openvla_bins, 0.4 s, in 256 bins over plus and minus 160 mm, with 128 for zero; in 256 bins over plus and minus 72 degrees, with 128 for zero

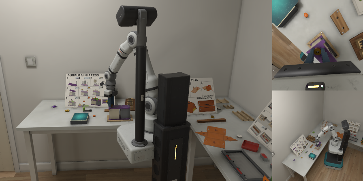R -186 104 1638, -1 95 30, 50 -26 83, 24. Base. Camera 711, 1 -95 -30

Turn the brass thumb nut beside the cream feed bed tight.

128 128 128 128 129 128 90 128 128 128
